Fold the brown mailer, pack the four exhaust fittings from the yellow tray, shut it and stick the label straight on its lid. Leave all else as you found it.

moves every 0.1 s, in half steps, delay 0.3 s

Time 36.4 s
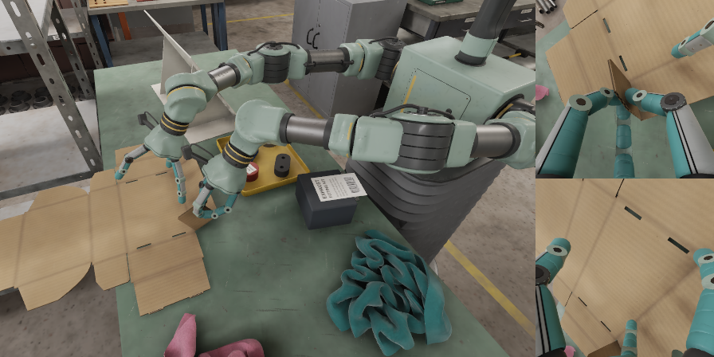C544 R432635386455587479579550537142t500422647i569559642m422557639e507589451 L469633358450583476456500590000t500509644i505495642m494495642e564574349

R536494464501492497500 L561496515504488494500
R537500462502492499500 L561496510504490494500
R535502463502492499500 L563494506503490492500
R535502463501492497500 L563496500503492492500
R535504463503492496500 L563496491503492492500
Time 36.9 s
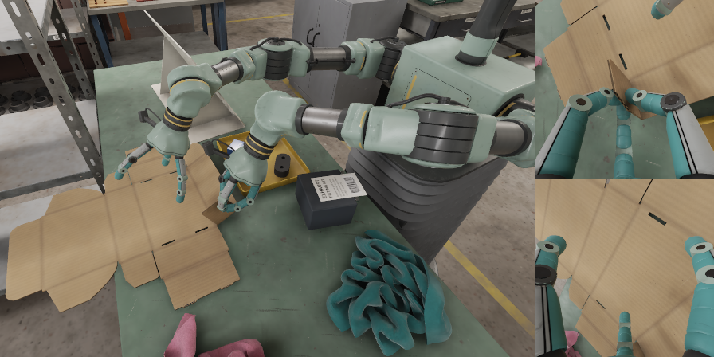C544 R437631381457587477578549540142t500419647i570542646m429541647e507585449 L481633362455585474449500586000t500509644i505495642m494495642e568567345

R536504464501492497500 L560498486504494494500
R537504462501492497500 L559498480505494493500
R536504464501494497500 L557498476505496493500
R534504465501494497500 L555496475505496493500
R526502476 L540498482
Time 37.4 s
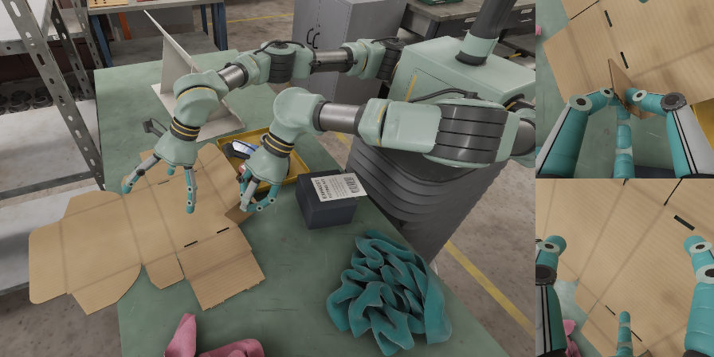C544 R443632373460588476576547545142t500419647i571541646m429541647e509585444 L493633361460588473444500583000t500509644i505495642m494495642e572562339

R516500488502496499500
hold
L504500500499500498500t500483490
L503498501
hold
